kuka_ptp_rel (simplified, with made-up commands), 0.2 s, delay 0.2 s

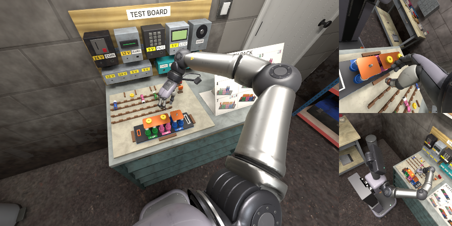R joints 129 52 44 89 151 77 87, 458 -183 968, 0 0 -100, -33 94 0, 28, tips 12 19 104, 20 59 105, 5 59 105, -9 34 55. Torso joints 719. Base. Head -25 52. Camera 118 -33 1385, 56 -26 -79, -42 -91 0

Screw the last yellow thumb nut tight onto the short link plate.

PTP_REL {A1 -0.08, A2 -0.11, A3 0.02, A4 -0.10, A5 0.04, A6 -0.01, A7 -0.01}
GRIP(27.5)
SET_base({forward 3.0, left -3.5, turn_left 0.00})
